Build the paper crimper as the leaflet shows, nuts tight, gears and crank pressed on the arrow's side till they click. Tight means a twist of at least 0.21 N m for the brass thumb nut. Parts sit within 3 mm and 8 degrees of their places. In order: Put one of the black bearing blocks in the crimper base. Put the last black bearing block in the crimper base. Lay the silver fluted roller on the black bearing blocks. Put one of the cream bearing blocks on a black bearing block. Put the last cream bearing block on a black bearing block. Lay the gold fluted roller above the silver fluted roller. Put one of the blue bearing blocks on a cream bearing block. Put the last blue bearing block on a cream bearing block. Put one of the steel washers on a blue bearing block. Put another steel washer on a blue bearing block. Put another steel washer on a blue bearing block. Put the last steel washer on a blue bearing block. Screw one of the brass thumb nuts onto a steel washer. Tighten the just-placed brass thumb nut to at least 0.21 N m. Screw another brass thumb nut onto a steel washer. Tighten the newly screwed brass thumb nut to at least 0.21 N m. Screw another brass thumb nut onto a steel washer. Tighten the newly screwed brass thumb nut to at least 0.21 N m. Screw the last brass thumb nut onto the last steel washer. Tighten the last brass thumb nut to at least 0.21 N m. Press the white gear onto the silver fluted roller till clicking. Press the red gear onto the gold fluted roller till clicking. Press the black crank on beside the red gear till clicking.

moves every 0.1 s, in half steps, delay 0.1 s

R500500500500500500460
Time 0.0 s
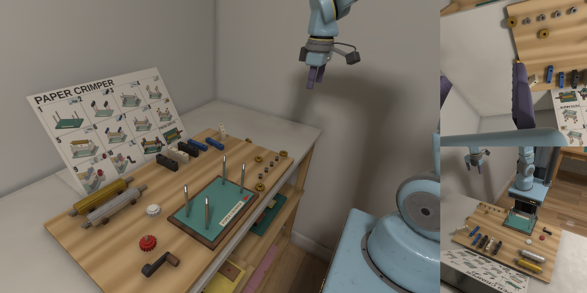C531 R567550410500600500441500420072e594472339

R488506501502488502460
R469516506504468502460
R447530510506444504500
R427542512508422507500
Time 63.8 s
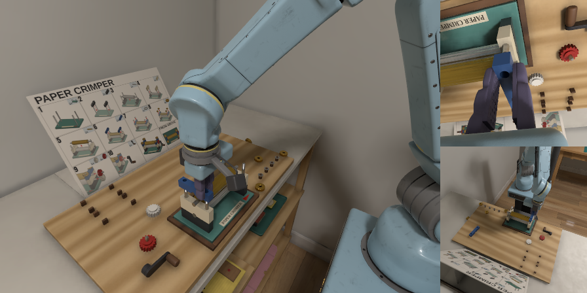C531 R494585336500600500441500419015e555481324

hold
hold
R500514500
R500526500
R500532500
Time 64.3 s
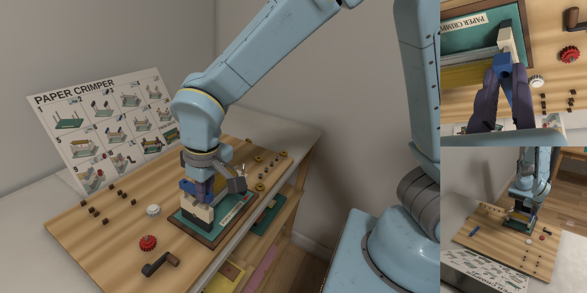C531 R494587336500600500441500419015e554481324

R500528500
R500520500
R500512500
R500506500
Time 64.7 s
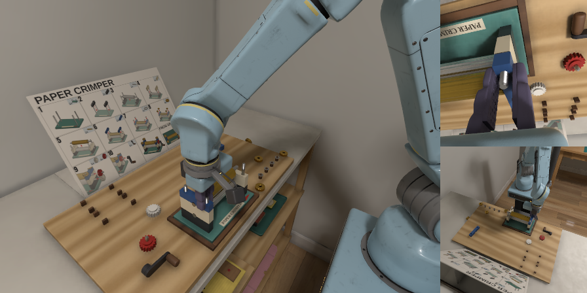C531 R494592336500600500441500419015e551483324

hold
hold
hold
R500502500500500500513
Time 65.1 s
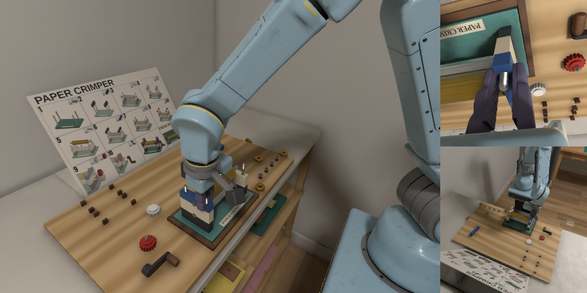C531 R494593336500600500441500419015e550484324

hold
hold
hold
hold
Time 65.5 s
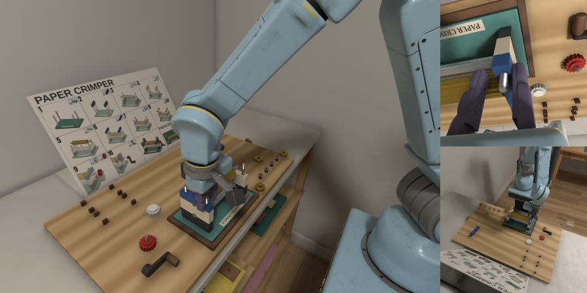C531 R494593336500600500441500419028e550484324

hold
R498488500
R498472498
R498452498500500500503
R500438504500502500500
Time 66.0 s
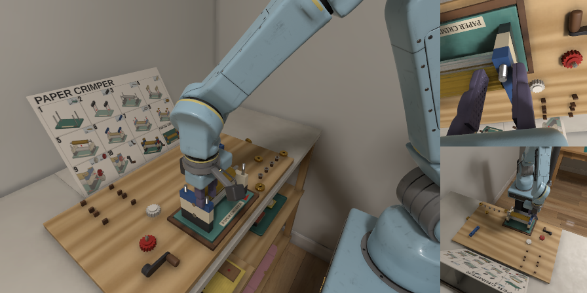C531 R494589336500600500441500419028e552483324

R502430528500504500500
R504438556500504500500
R506470585500506500500
R507506597500506500500
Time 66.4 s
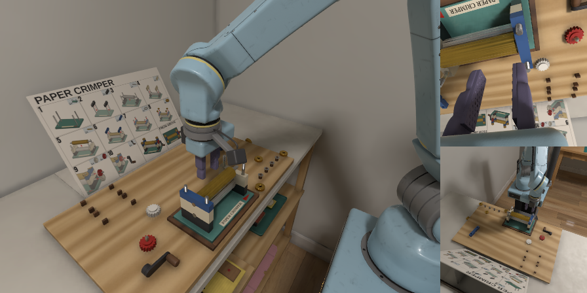C531 R494575344499600500439500421031e559479325

R506526603
R508530603500504500500
R508532601500504500500
R508534601500504500500
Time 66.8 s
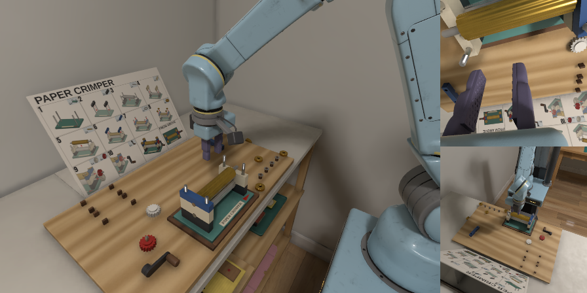C531 R496581366500600500436500423031e556482334

R506534603500506500500
R508532603
R508532601500504500500
R508532601500504500500e474536554
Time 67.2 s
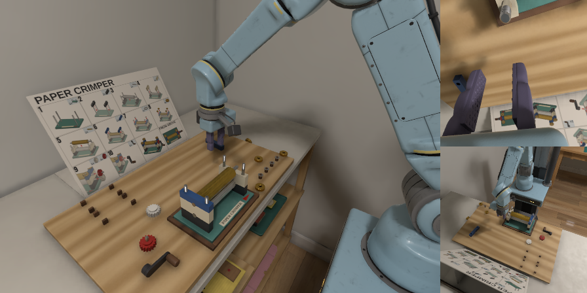C531 R498588388500600500434500425031e550487346

R506534603502504500500
R506534599502504500500
R508536599500506500500
R507538591
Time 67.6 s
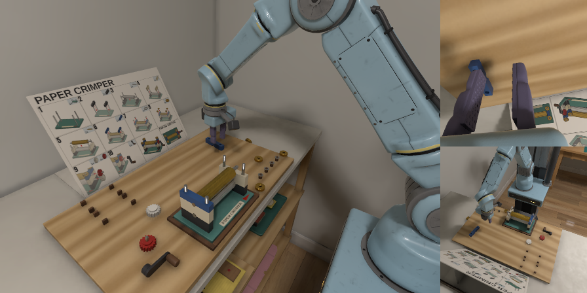C531 R499595410500600500432500427031e545496359

R505538567500504500500
R503532540
R501518516
hold
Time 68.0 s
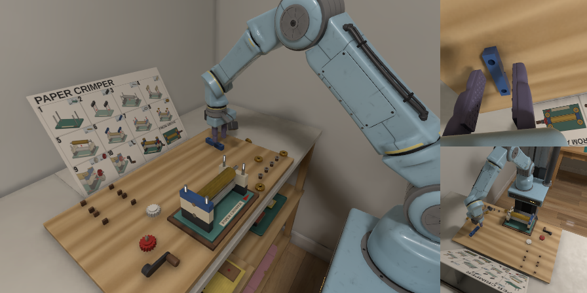C531 R500602422500600499430500429031e542505369

hold
hold
hold
R503510514
R508522529502502500500
